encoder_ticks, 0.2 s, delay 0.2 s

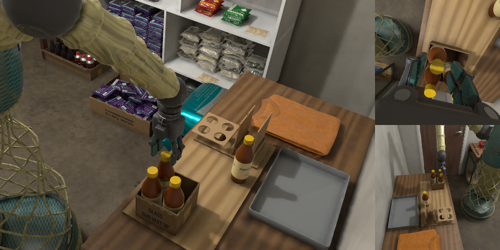R joints 141 44 9 120 -72 -44 -1, 603 -389 229, -1 -2 -100, 69 -72 0, 58. Torso joints 808. Camera 377 -1167 1051, 26 71 -66, 96 -27 9
3655,2552,2155,3414,1233,1549,2033,58,808

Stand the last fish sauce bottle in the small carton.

3634,2539,2210,3345,1295,1500,1981,58,808
